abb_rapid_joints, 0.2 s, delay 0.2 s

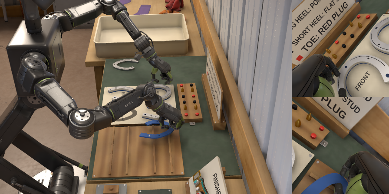R joints 65 48 -70 94 47 -66 49, 581 -246 23, -1 -1 -100, 100 -1 -1, 8, tips 18 30 107, 18 62 108, 6 44 68, -10 40 61, -21 40 55. L joints 102 35 -122 97 65 -35 58, 558 109 33, -1 -5 -100, -92 39 -1, 16, tips 17 -25 106, 17 -69 108, 6 -44 74, -10 -41 65, -22 -39 58. Torso joints 382. Base. Camera 483 -1626 1076, 0 84 -54, 100 -2 -4
T_ROB_R: MoveAbsJ [64.9,48.1,-70.1,94.0,46.8,-66.3,48.6], vmax, fine, tool0;
T_ROB_R: g_MoveTo 8.0;
T_ROB_R: Set_thumb [17.5,29.7,107.2];
T_ROB_R: Set_index [17.9,61.8,108.2];
T_ROB_R: Set_middle [6.5,43.5,68.2];
T_ROB_R: Set_ring [-9.8,40.2,60.6];
T_ROB_R: Set_little [-20.9,39.9,55.0];
T_ROB_L: MoveAbsJ [102.0,34.6,-122.0,96.6,64.5,-35.4,58.1], vmax, fine, tool0;
T_ROB_L: g_MoveTo 16.0;
T_ROB_L: Set_thumb [17.2,-25.3,105.8];
T_ROB_L: Set_index [17.3,-69.1,107.9];
T_ROB_L: Set_middle [6.4,-43.5,74.0];
T_ROB_L: Set_ring [-9.9,-40.8,64.6];
T_ROB_L: Set_little [-21.7,-39.3,57.7];
Set_torso [381.8];
Set_base [0.0,0.0,0.0];

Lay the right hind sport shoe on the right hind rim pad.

T_ROB_R: MoveAbsJ [63.3,46.2,-71.1,110.8,40.4,-78.4,63.0], vmax, fine, tool0;
T_ROB_R: g_MoveTo 0.0;
T_ROB_R: Set_thumb [17.9,35.7,104.3];
T_ROB_R: Set_index [19.0,55.3,105.5];
T_ROB_R: Set_middle [6.5,43.5,64.3];
T_ROB_R: Set_ring [-9.7,41.1,56.8];
T_ROB_R: Set_little [-21.1,40.6,52.4];
T_ROB_L: MoveAbsJ [102.0,43.1,-122.1,98.2,86.2,-28.4,19.0], vmax, fine, tool0;
T_ROB_L: g_MoveTo 16.3;
T_ROB_L: Set_thumb [17.6,-25.6,105.3];
T_ROB_L: Set_index [17.5,-69.4,107.5];
T_ROB_L: Set_middle [6.4,-43.4,73.3];
T_ROB_L: Set_ring [-9.9,-39.9,66.2];
T_ROB_L: Set_little [-20.7,-39.3,59.4];
Set_base [-0.1,-0.1,0.0];
